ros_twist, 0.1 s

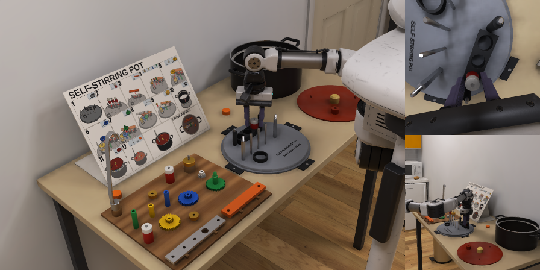R 721 -67 48, -1 0 -100, 77 64 0, 34. Base. Camera -193 831 835, 67 -50 -54, -63 -78 -6

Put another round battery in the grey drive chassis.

twist: {linear: {x: 0.000, y: 0.000, z: 0.070}, angular: {x: 0.00, y: 0.00, z: 0.00}}
gripper: {position: 0.040}
cmd_vel: {linear: {x: 0.000, y: 0.000}, angular: {z: 0.00}}
